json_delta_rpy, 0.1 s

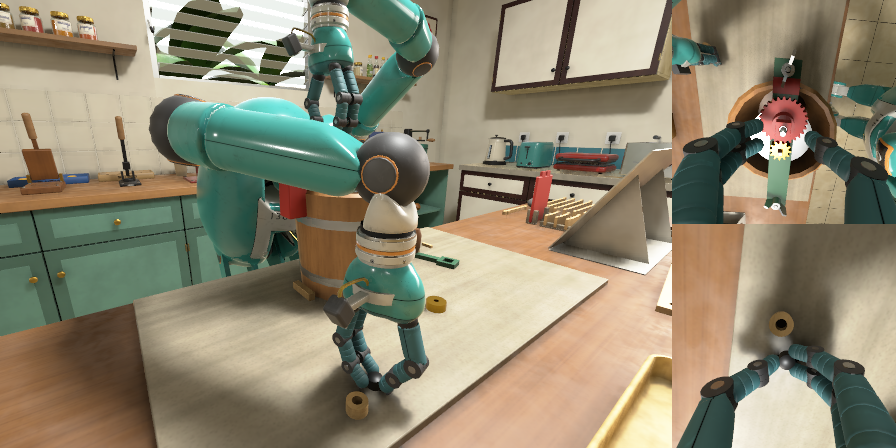R 674 -184 28, -1 -1 -100, -96 -27 1, 9, tips 0 -13 144, 12 13 146, -12 13 146. L 430 -81 305, 1 -2 -100, -100 -2 -1, 44, tips 0 31 146, 12 -30 147, -12 -30 146. Base. Camera 889 -399 296, -78 56 -28, 59 81 0

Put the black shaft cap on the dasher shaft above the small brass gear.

{"right": {"grip": 0.00}}
